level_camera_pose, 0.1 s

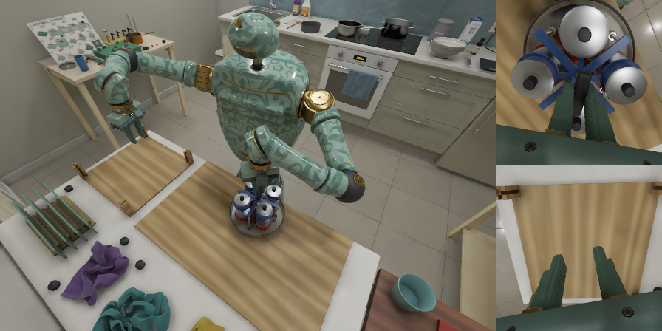R -408 534 632, 0 100 0, -39 0 -92, 32. L 36 600 443, 0 100 0, 98 0 17, 14. Base. Camera 773, 0 74 68, 100 0 0
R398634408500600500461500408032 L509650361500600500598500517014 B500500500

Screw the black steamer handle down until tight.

L509650361500600500599500517054
